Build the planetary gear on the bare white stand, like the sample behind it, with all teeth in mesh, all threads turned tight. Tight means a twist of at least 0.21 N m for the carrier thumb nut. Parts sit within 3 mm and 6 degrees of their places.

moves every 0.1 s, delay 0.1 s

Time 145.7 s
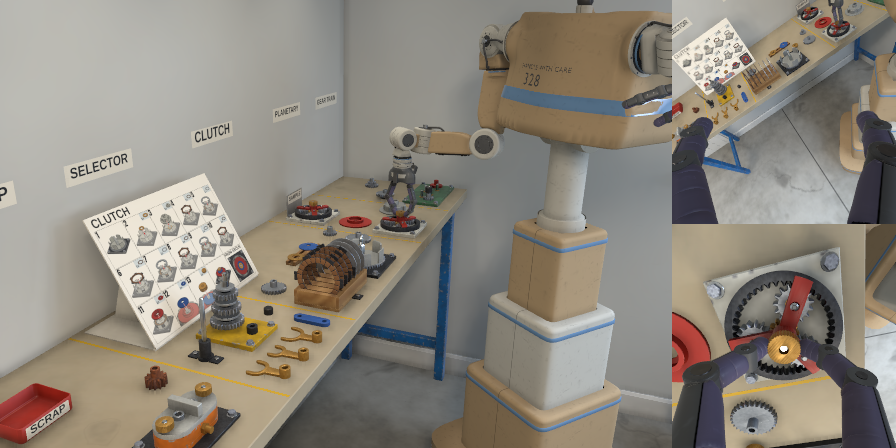C519 R555648716500600500563500423023t500480646i500520646e618591702 L647543534433553552573532561126t500575646i500426647e740505537

R501499501500559500500
R501499501500558500500
R501499502500558500500
R501499502500558500500
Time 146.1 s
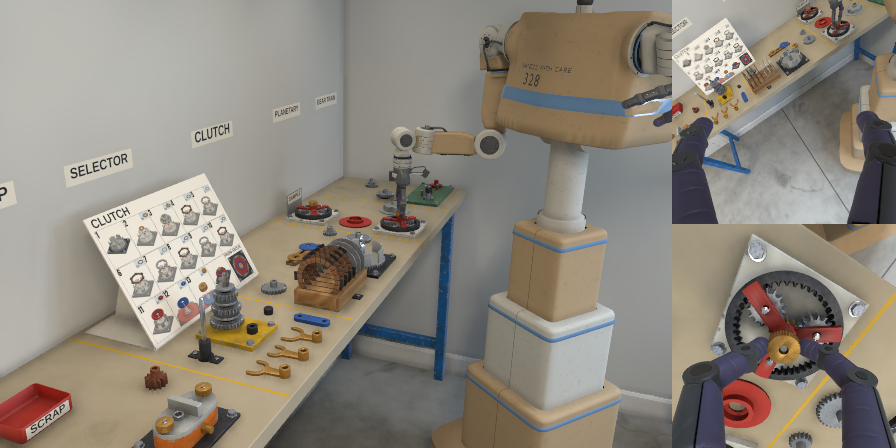C519 R555648716500600500482500402023t500480646i500520646e621591704 L647543534433553552573532561126t500575646i500426647e740505537

R501499501500558500500
R501499501500558500500
R501499501500559500500
R500499501500559500500
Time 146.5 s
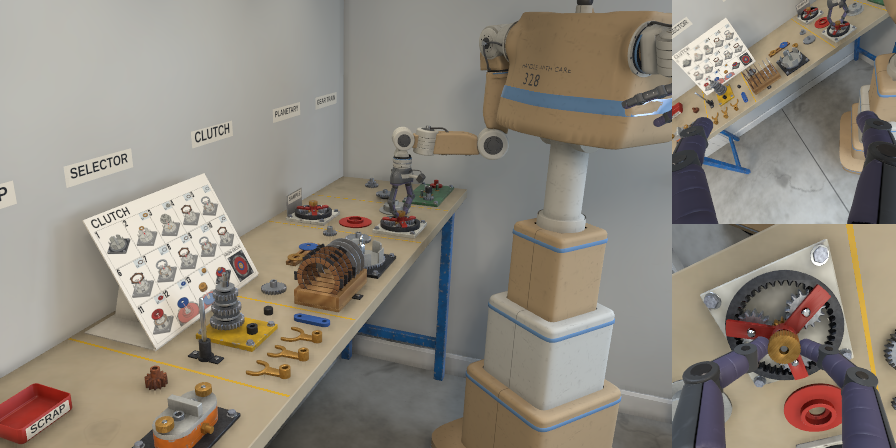C519 R555648716500600500414500450023t500480646i500520647e622591707 L647543534433553552573532561126t500575646i500426647e740505537

R500499501500558500500
R501499501500558500500
R501499502500557500500
R501499501500558500500
